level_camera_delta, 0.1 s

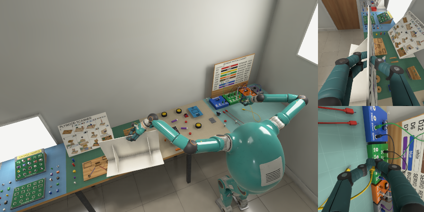R 707 1373 1559, -41 66 63, -19 -74 65, 0, tips 0 -6 144, 12 -2 142, -12 13 148. L -303 1089 932, -78 62 -12, -16 -2 99, 0, tips 0 5 145, 12 -11 145, -12 -6 145. Base. Camera 2305, -6 66 75, 100 8 0

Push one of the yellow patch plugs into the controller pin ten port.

R501500503511475464500t500527482i500487492m500468483 L500499500t500474483i500521489m500527483 B500500500
